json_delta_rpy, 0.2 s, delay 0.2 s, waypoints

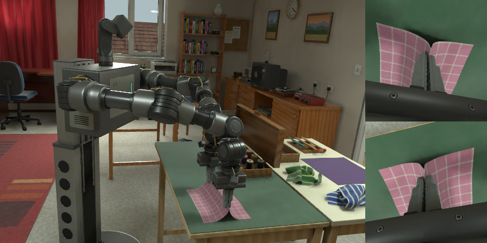R 668 -191 55, 1 0 -100, -84 -54 0, 2. L 562 -25 55, 0 0 -100, 84 54 0, 2. Base. Camera 818 -1216 642, -30 92 -27, 94 32 5

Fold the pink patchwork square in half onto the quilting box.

{"right": {"position": {"x": -7.2, "y": 7.5, "z": 72.9}, "rotation": {"roll": 0.2, "pitch": 0.1, "yaw": -0.2}, "grip": 0.05}, "left": {"position": {"x": 2.4, "y": 12.6, "z": 72.9}, "rotation": {"roll": 0.4, "pitch": 0.2, "yaw": -0.2}, "grip": 0.04}, "base": {"forward": -0.1, "left": 0.0, "turn_left": 0.0}}
